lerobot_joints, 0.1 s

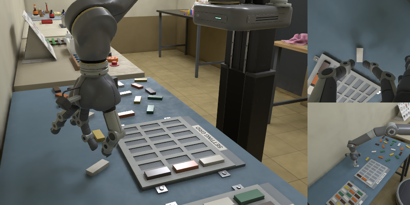R joints -26 78 9 39 -32 75 76, 721 358 69, 0 -2 -100, 43 -90 2, 21, tips 0 -23 176, 30 124 156, 0 21 178, -30 124 156. Torso joints 916. Base. Camera 900 965 419, -44 -82 -37, -88 47 0
{"j1.pos": -25.6, "j2.pos": 78.4, "j3.pos": 9.3, "j4.pos": 39.5, "j5.pos": -32.1, "j6.pos": 74.5, "j7.pos": 76.3, "grip.pos": 14, "thumb_x.pos": 0.0, "thumb_y.pos": -22.9, "thumb_z.pos": 175.9, "index_x.pos": 30.3, "index_y.pos": 124.5, "index_z.pos": 156.5, "middle_x.pos": 0.0, "middle_y.pos": 21.2, "middle_z.pos": 178.0, "ring_x.pos": -30.3, "ring_y.pos": 124.5, "ring_z.pos": 156.5, "t1.pos": 915.9, "forward.pos": 0.0, "left.pos": 0.0, "turn_left.pos": 0.0}

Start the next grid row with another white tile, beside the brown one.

{"j1.pos": -25.3, "j2.pos": 81.4, "j3.pos": 9.2, "j4.pos": 34.9, "j5.pos": -32.6, "j6.pos": 76.4, "j7.pos": 72.8, "grip.pos": 14, "thumb_x.pos": 0.0, "thumb_y.pos": -23.8, "thumb_z.pos": 176.0, "index_x.pos": 30.3, "index_y.pos": 124.0, "index_z.pos": 157.0, "middle_x.pos": 0.0, "middle_y.pos": 21.7, "middle_z.pos": 177.9, "ring_x.pos": -30.3, "ring_y.pos": 124.0, "ring_z.pos": 157.0, "t1.pos": 916.0, "forward.pos": 0.1, "left.pos": 0.0, "turn_left.pos": 0.0}
